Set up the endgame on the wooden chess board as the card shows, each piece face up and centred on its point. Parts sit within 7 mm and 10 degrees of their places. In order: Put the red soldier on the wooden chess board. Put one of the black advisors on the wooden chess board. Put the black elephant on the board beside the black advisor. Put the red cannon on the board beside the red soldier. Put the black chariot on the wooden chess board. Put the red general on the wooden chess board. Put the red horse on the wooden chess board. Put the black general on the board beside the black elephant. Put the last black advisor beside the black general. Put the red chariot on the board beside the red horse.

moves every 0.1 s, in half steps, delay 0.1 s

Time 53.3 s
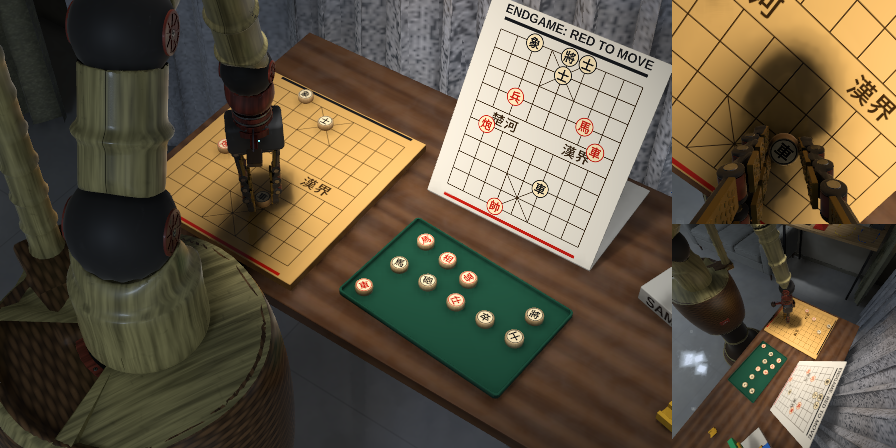C548 R456849577500600500599500511028e447682539

R498504498
R498512498500498500500
R499518496
R498516498
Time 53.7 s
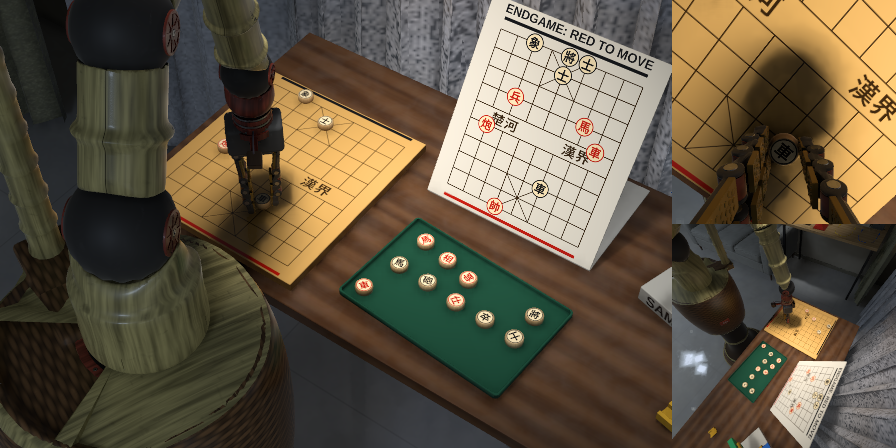C548 R456851577500600500599500511028e447684540

R498510498
R500504498
hold
hold
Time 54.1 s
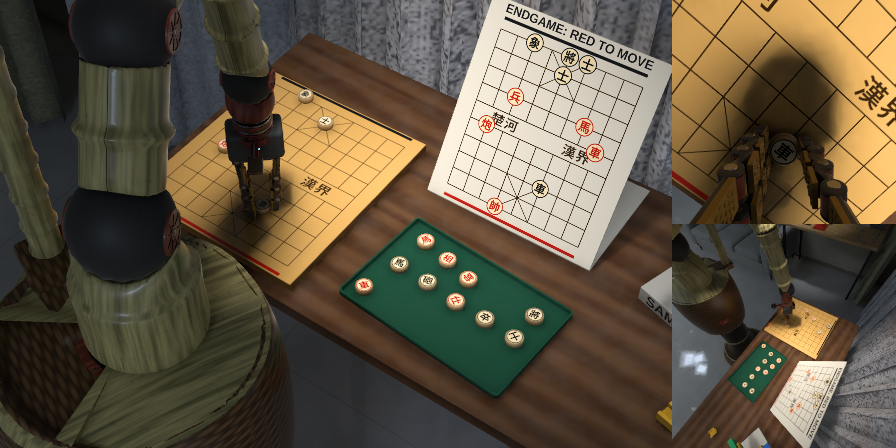C548 R456854577500600500599500512028e448686541

R500500498500500500512
hold
hold
hold
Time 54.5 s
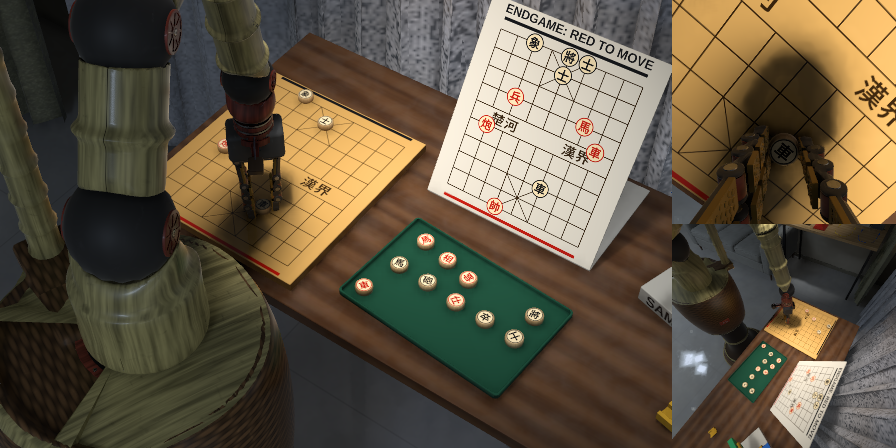C548 R456854577500600500599500512028e448686541

hold
hold
hold
hold
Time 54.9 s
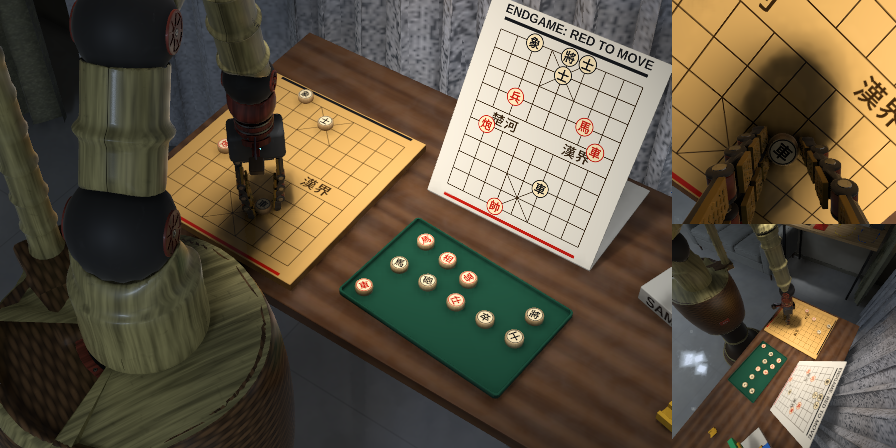C548 R456854577500600500599500512039e448686541

R499488496
R499468496
R507442493
R525422486
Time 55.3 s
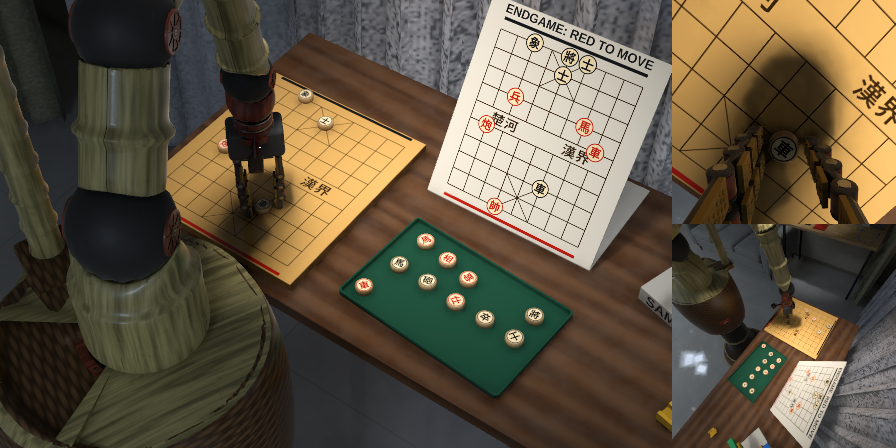C548 R456852577500600500599500512040e448684540

R552416470
R585424455
R609442443498502500500
R622460439
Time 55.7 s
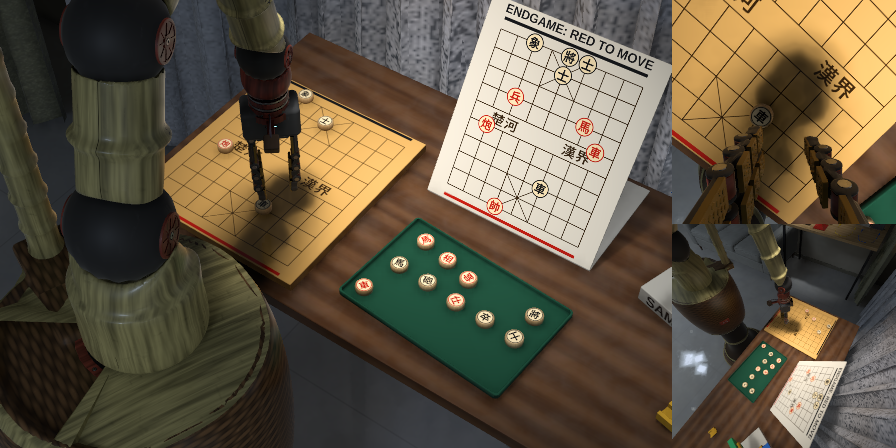C548 R466836572500600501599500512040e453671529

R626474440498502500500
R628484438498504500500
R628492436498504498500
R628500436
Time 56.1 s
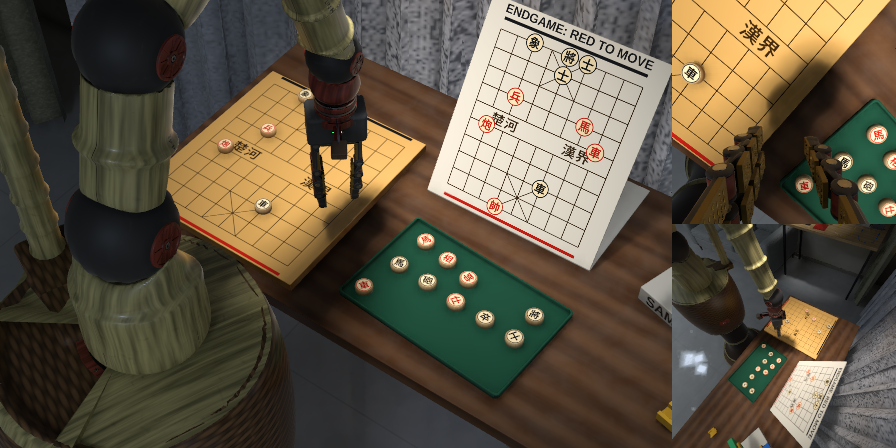C548 R492830560499600500599501510040e468667519

R628508438498502498500
R628518440
R623532442498502498500
R615548444
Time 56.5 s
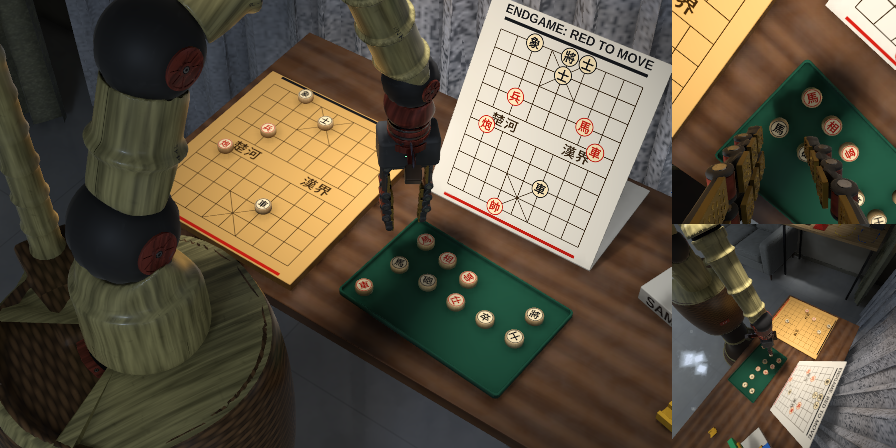C548 R519832547499600500600501509040e484670511

R595560453501502496500
R566566467501502496500
R538560480
R518548489
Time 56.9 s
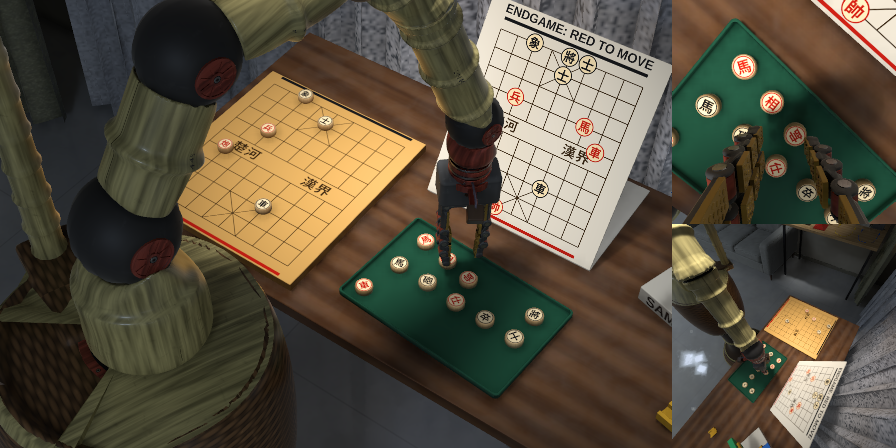C548 R539844538499600500600501507040e499682508

R507532495
hold
hold
hold
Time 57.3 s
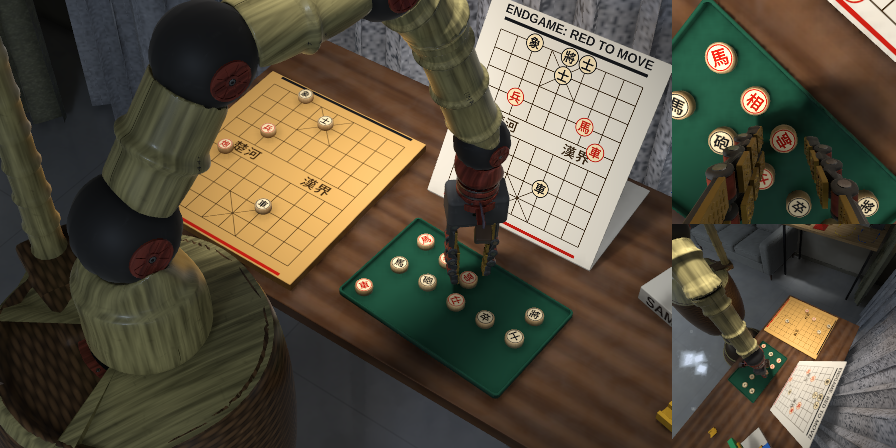C548 R541851537500600500600500507040e502688509

hold
R498508498
R498518498
R498522498
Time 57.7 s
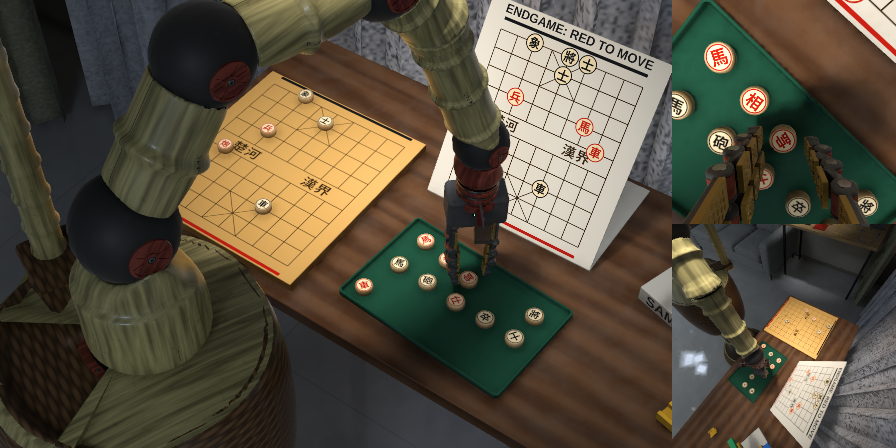C548 R541852537500600500600500507040e502689509

R500518498
R498514498
R498510498
hold
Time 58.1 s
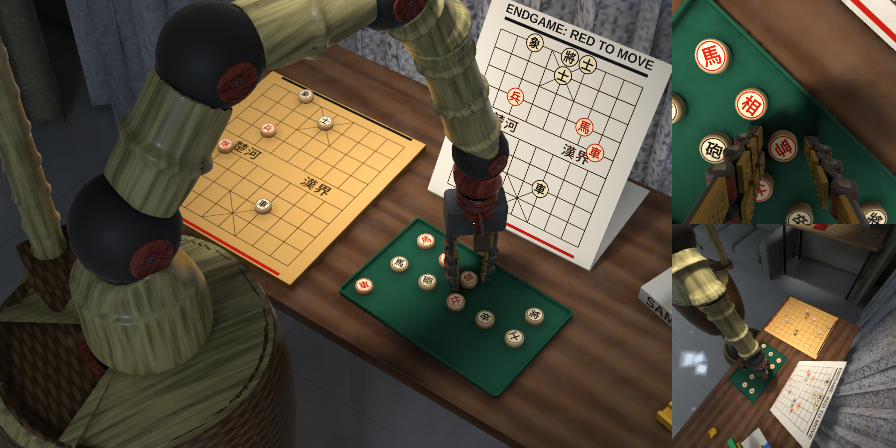C548 R541857537500600500600500507040e504693510

hold
hold
R498496498500500500460
hold
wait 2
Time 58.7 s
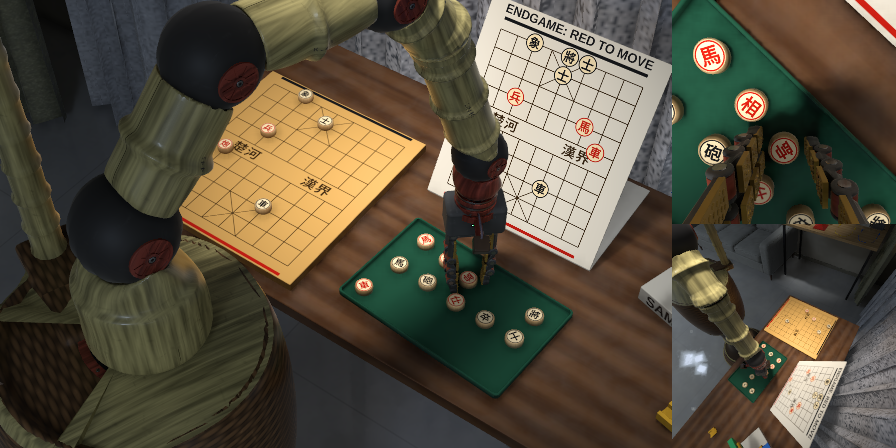C548 R541857537500600500600500507040e504693511

hold
hold
hold
hold
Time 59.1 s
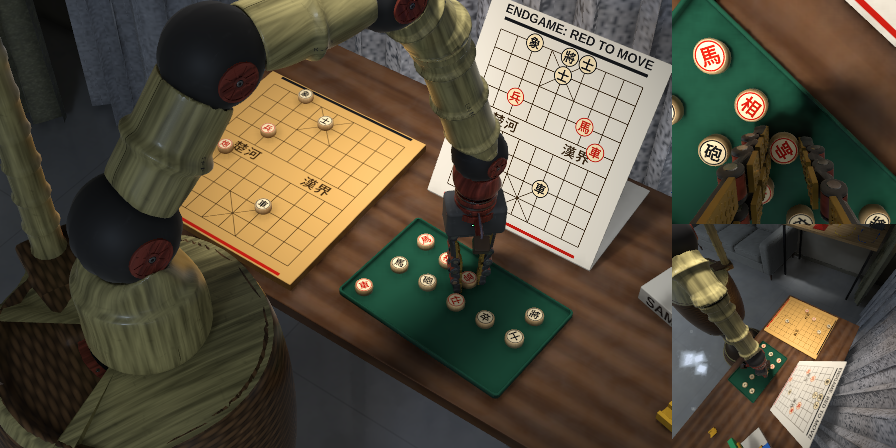C548 R541857537500600500600500507028e504693511

R500492498
R501484496
R499474496
R498464498
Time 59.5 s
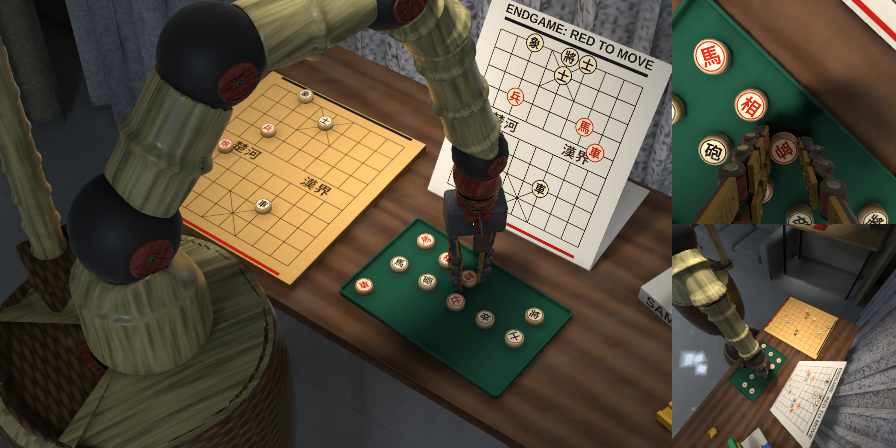C548 R541856537500600500600500507027e504692510

R498468498
hold
R498496498
hold
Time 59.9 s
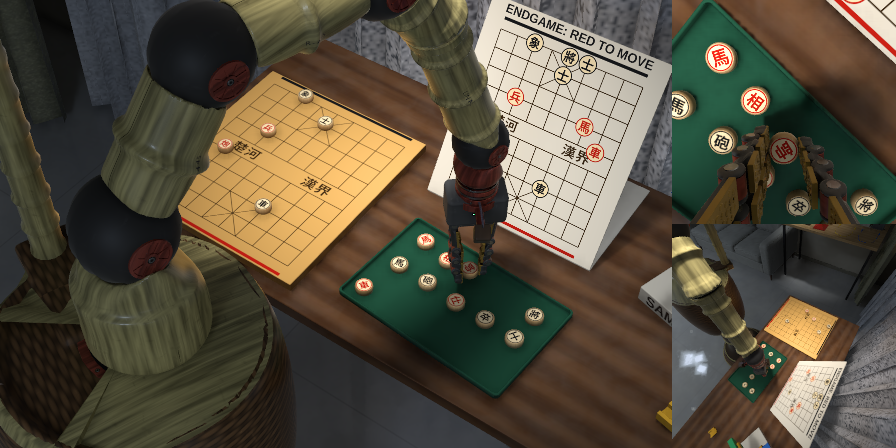C548 R541851537500600500600500507027e502688509

hold
R496478497500498500500
R490458498500496500500
R473438504500488500500
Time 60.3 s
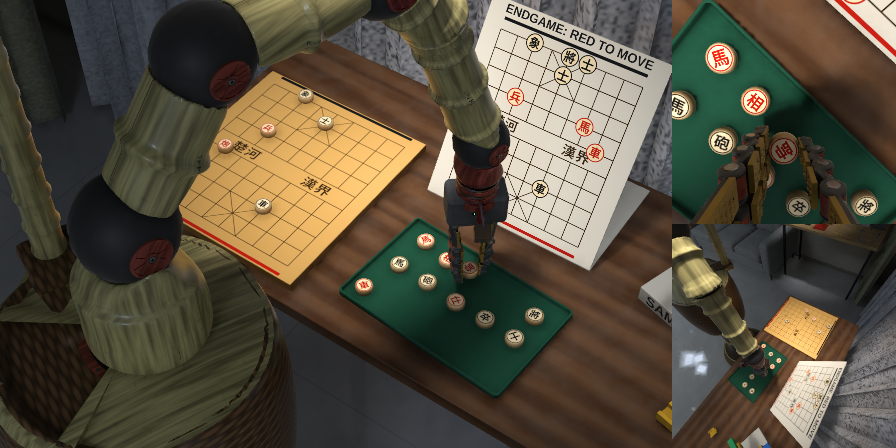C548 R541850537500600500600500508027e502687509

R450434510500476500500
R419438521500464500500
R396450527500456502500
R383464533500448502500
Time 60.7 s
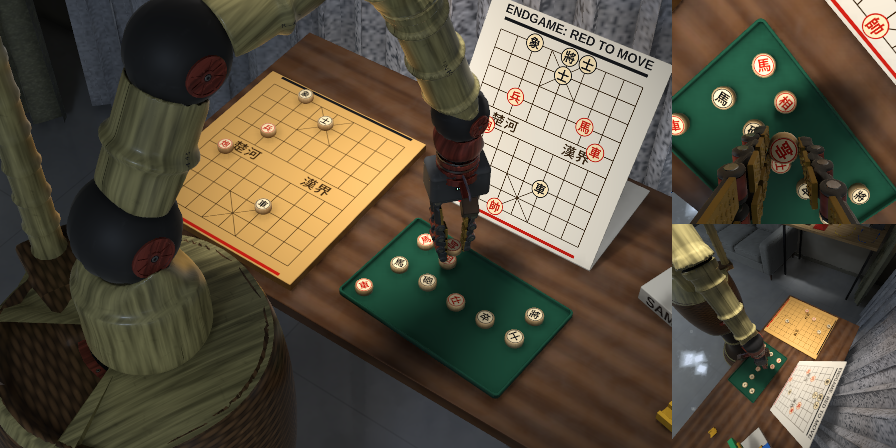C548 R531838540501600500597499524027e492675509

R380474537500442502500
R380482537500438502500
R378486536500434502500
R378488538500432502500
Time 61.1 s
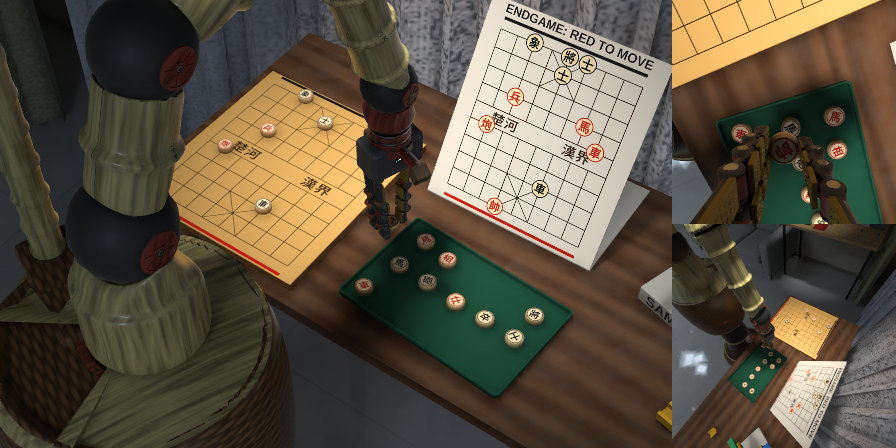C548 R506832548501600500580499560027e477668513

R378490540502432502500
R378494538501430504500
R378498538499430504500
R378502538500432502500
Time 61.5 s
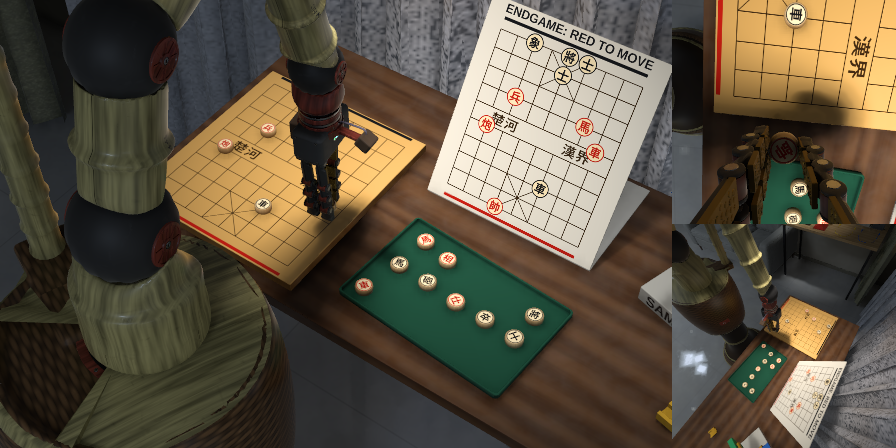C548 R481830556501600500541500591027e461665519

R378506540502434502500
R378514538502438502500
R378522536502442502500
R385534533501448504500
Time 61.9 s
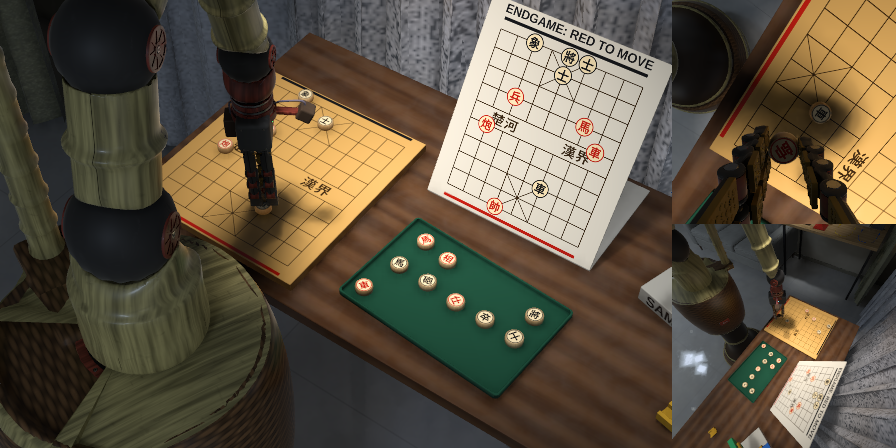C548 R456832565502600499495501600027e445666526

R394542529501456504500
R415550522502466502500
R438550516502476502500
R464544508502488502500
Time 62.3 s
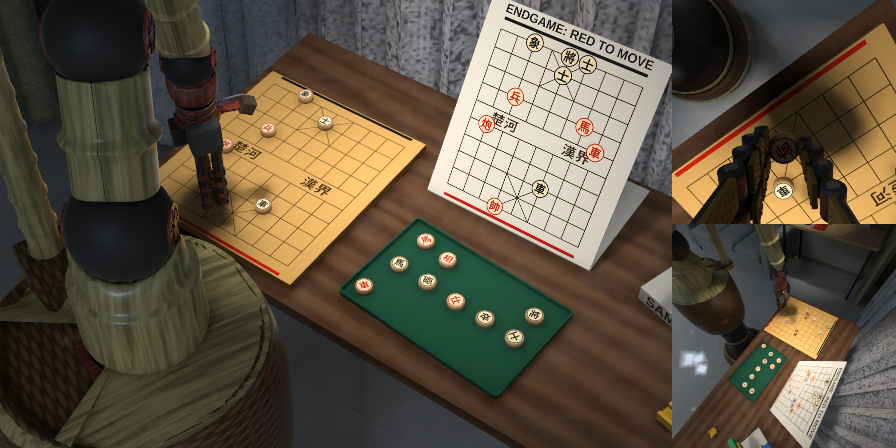C548 R434841571501600499463501593027e432674534

R484534501502496502500
R494520499
hold
R500498498
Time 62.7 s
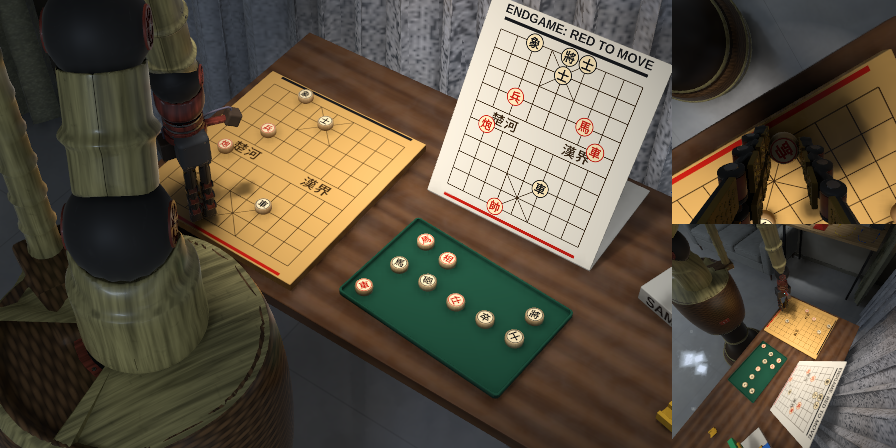C548 R429849573500600500458500591027e429680538

hold
hold
hold
R500504498
R500512498
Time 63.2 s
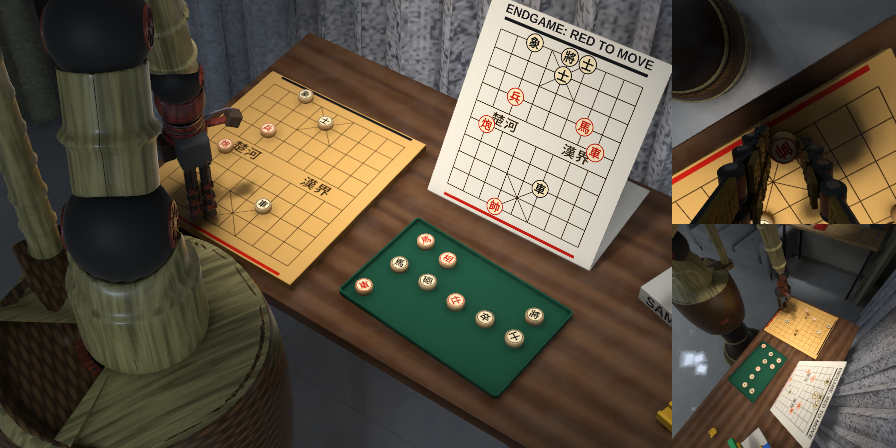C548 R429849573500600500458500591027e429680538

R500518498
R500516498
R498510498
R498504498
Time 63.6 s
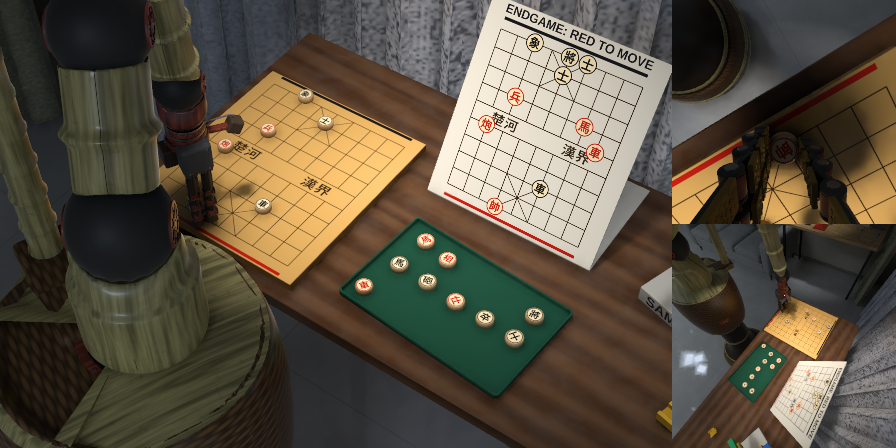C548 R429853573500600500458500591027e429684540

R498500498
hold
hold
R500498498500500500512
hold
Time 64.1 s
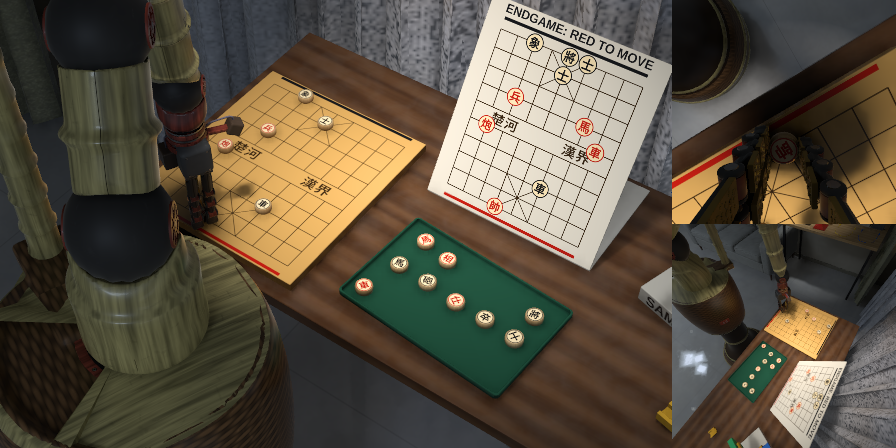C548 R429853573500600500458500591027e429684540

hold
hold
hold
hold
